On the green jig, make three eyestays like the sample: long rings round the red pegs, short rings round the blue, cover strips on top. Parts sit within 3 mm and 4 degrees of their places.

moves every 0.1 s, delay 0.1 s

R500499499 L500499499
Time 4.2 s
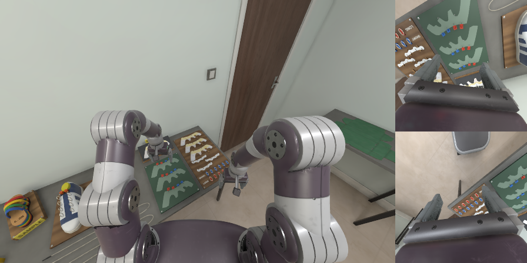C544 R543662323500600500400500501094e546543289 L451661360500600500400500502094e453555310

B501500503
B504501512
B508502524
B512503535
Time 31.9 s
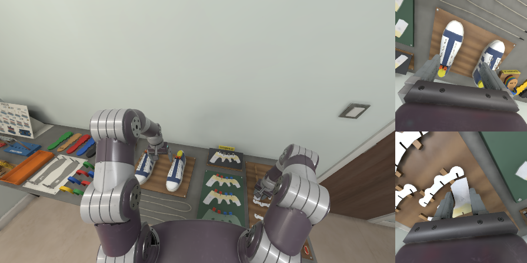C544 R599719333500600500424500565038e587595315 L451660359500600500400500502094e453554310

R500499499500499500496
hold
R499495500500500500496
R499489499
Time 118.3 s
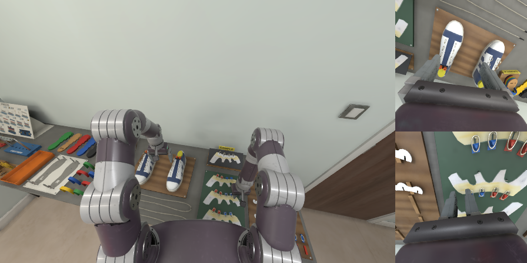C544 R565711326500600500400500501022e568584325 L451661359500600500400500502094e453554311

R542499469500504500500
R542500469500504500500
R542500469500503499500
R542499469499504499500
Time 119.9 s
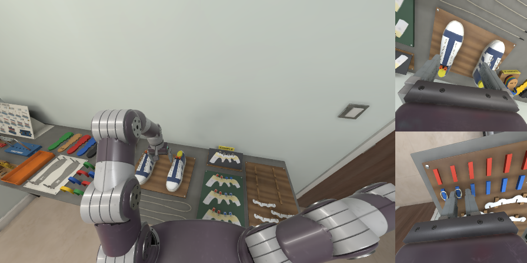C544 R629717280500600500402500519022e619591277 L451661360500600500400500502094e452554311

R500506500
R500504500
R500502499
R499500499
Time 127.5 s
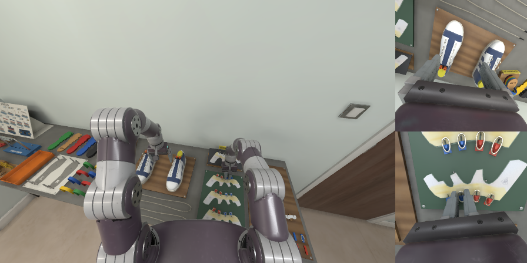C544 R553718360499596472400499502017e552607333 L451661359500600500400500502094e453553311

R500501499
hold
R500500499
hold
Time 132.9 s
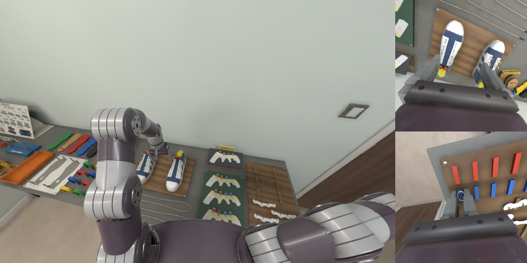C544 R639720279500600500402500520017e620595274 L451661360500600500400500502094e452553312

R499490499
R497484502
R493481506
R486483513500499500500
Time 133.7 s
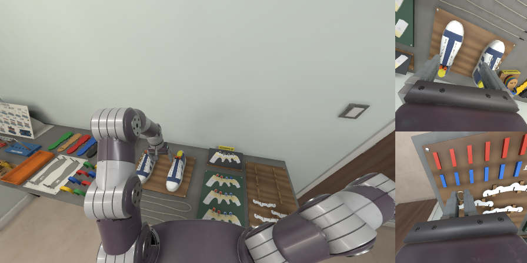C544 R626710292500600499401500516017e611584285 L451661360500600500400500502094e453553312

R464499537501498500500
R463499536501497501500
R463499536500497501500
R464499537500497500500
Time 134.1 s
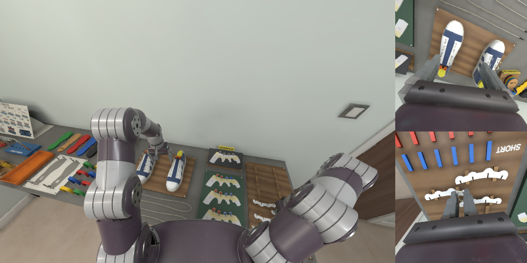C544 R611710308500600500401500512017e601583300 L451661360500600500400500502094e453553311

R464499538500497500500
R464499537500497500500
R464499537501497500500
R464500537501498500500
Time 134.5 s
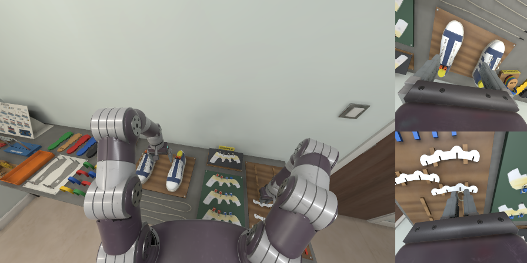C544 R595710324500600500400500508017e588583313 L451661359500600500400500502094e453553311

R464500538500498500500
R464499538500497500500
R464499538501497500500
R464502537501497501500
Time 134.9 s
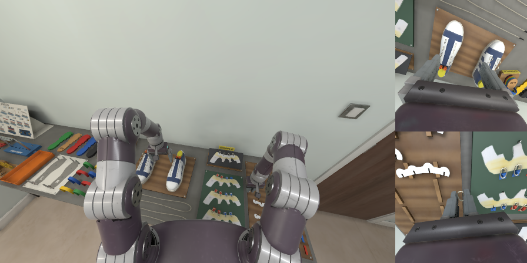C544 R580710341501600499400501504017e573585323 L451661359500600500400500502094e453553311

R464504538501497501500
R467506535
R471508531501498501500
R478509523
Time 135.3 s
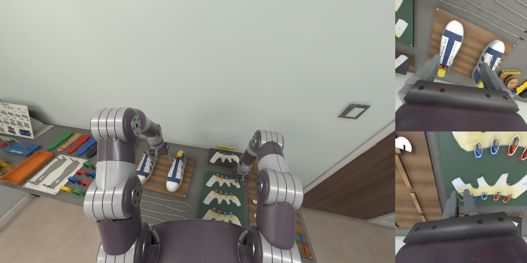C544 R566713356500600499400500501017e561590329 L451661359500600500400500502094e453553311

R486509515501499500500
R492508507500499500500
R497508503
R499507501
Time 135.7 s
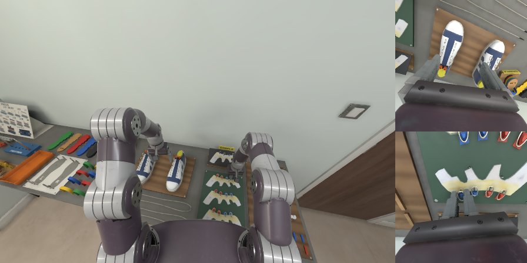C544 R561717360500600499400500499017e558595331 L451661359500600500400500502094e453553311

R500506499
R500504499
R500503500
hold
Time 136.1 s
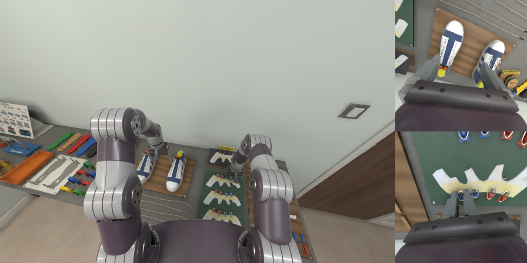C544 R561719360500600499400500499017e558597332 L451661359500600500400500502094e453553311

R500500499
hold
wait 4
R501499499
hold
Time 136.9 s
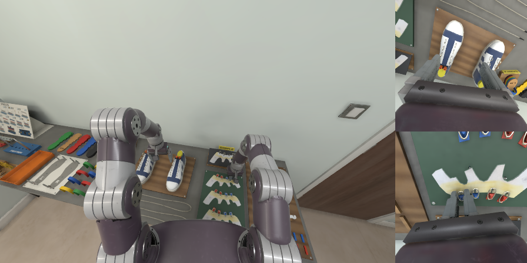C544 R561719360500600500400500499017e558598332 L451661359500600500400500502094e453553311

hold
R500499499500500500505
hold
hold
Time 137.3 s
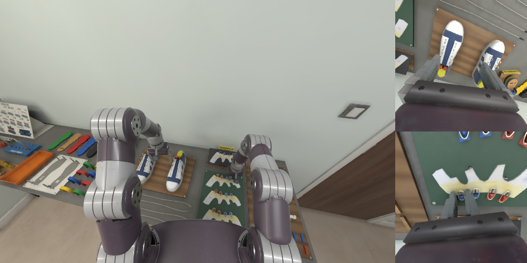C544 R561719360500600499400500499022e558598332 L451661359500600500400500502094e453553311

hold
R500498499
R500493499
R500487499
R500483499
R500482499
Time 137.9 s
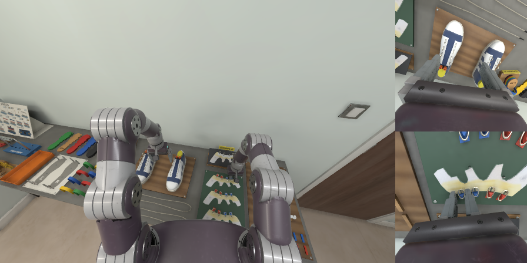C544 R562716360500600500400500499022e558593331 L451661359500600500400500502094e453553311

R500488499
hold
hold
hold
R502494497500498500500
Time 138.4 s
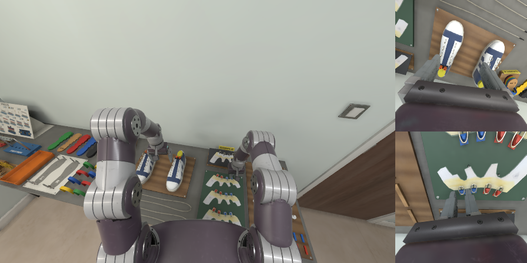C544 R562712360500600499400500499022e558591330 L451661359500600500400500502094e453553311

R505490494499496499500
R509490490498492498500
R513493487497488498500
R516496484497485497500
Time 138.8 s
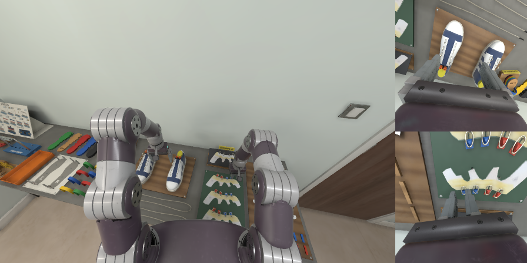C544 R565708357502600498401502490022e560587329 L451661359500600500400500502094e453553311

R518498482496484496500
R518499481496484496500
R518499481496484496500
R518498481495483496500
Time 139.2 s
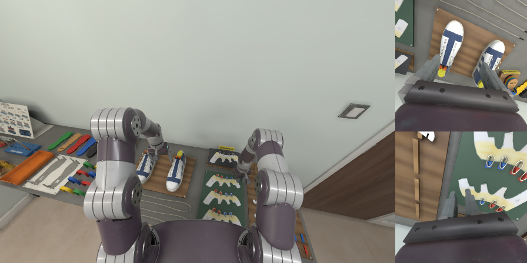C544 R572708350508599493406506466022e563586327 L451661359500600500400500502094e453553311

R519499481495483496500
R519499482496484496500
R518499482496484496500
R518499482496483496500
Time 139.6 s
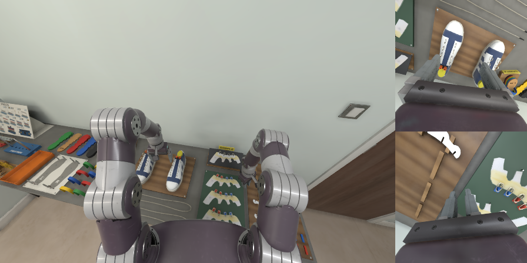C544 R581708342516598490418508443022e566585325 L451661359500600500400500502094e453553311

R518499482496483495500
R519499481496484495500
R519498482496484496500
R518498482495483496500
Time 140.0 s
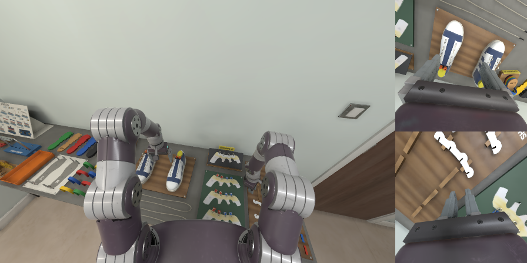C544 R589708334525596489435508424022e569585321 L451661359500600500400500502094e453553311

R518499482495483496500
R519500482496484496500
R518501482496484496500
R518503483496483496500
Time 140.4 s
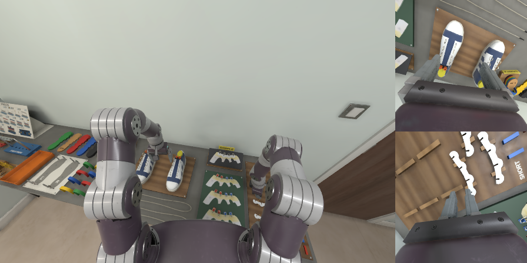C544 R598708327533594490457505410022e573586316 L451661359500600500400500502094e453553311

R518506483496483496500
R516508485497486496500
R512508487497489497500
R508507491498492498500
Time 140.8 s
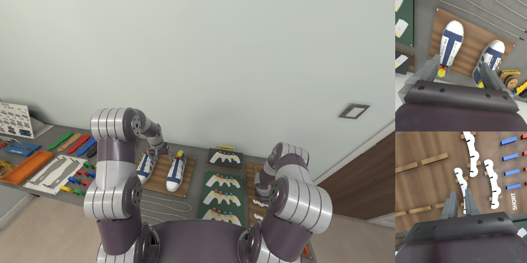C544 R605711321540592493479502402022e576591311 L451661359500600500400500502094e453553311

R505505494499495498500
hold
hold
R499499499500500500500
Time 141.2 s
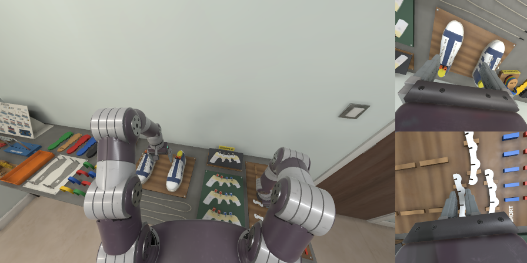C544 R607713319542591494485501401022e576592310 L451661359500600500400500502094e453553311

hold
R500500499500500500503
R501504500
R501507500
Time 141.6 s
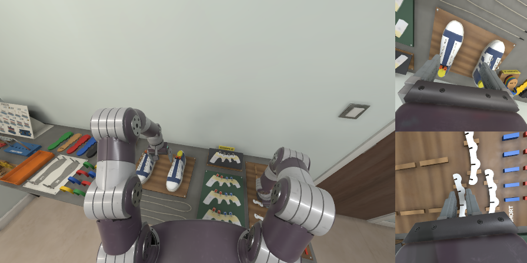C544 R607714319542591494486500401025e577593310 L451661359500600500400500502094e453553311

R500508500
R500508500
R499506500500499500500
R499504499
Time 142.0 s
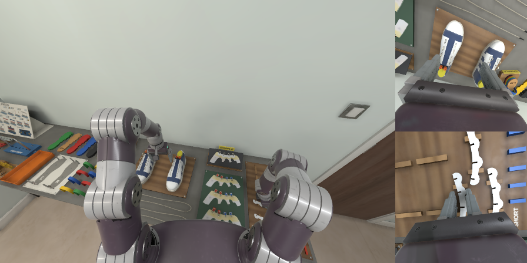C544 R607717319542591494486500401025e577597311 L451661359500600500400500502094e453553311

hold
hold
hold
R500499500500500500497
R500499500500500499496
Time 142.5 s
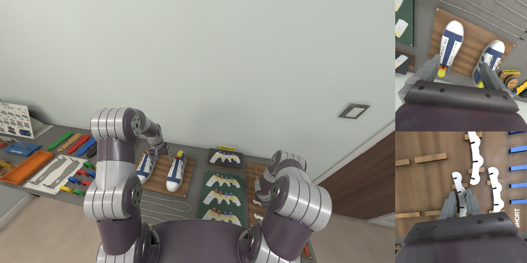C544 R607718319542591494486500401025e577597311 L451661359500600500400500502094e453553311

R500499499500500500497
R500499499500500500500
R500499499500500500497
hold
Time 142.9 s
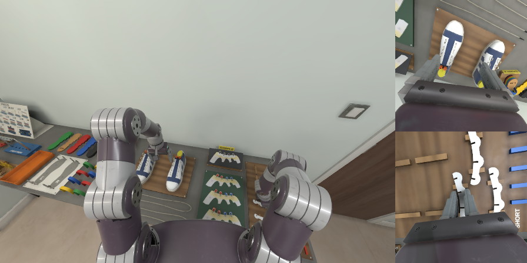C544 R608718319542590494486500401016e577598311 L451661359500600500400500502094e453553311

R499499499500500500497
hold
hold
hold
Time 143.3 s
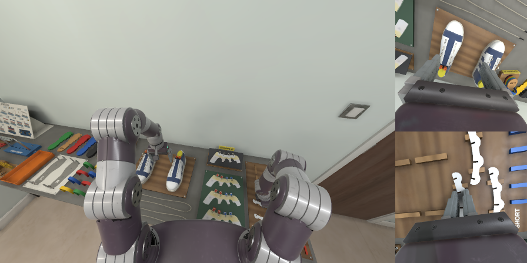C544 R607718319542591494486500401014e577597311 L451661359500600500400500502094e453553311

R500496499
R500490499
R497485501
R492481504
R484482510
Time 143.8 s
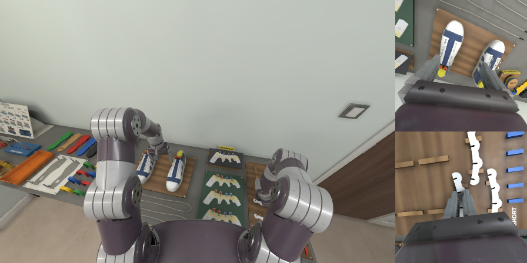C544 R606713320542591494486500401014e575592311 L451661359500600500400500502094e453553311

R474486517
R466491523
R461495527
R458498529
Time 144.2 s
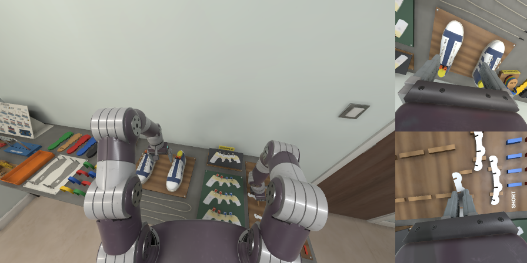C544 R594708328542590494486500401014e564588318 L451661360500600500400500502094e453553311

R457499530
R457500530
R457501530
R457503530
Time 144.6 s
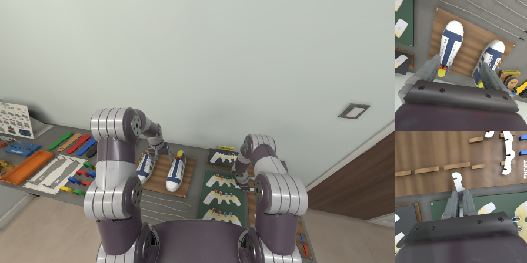C544 R576708341542590494486500401014e549589325 L451661359500600500400500502094e453553311

R457506530
R459509528
R465510524
R474509518
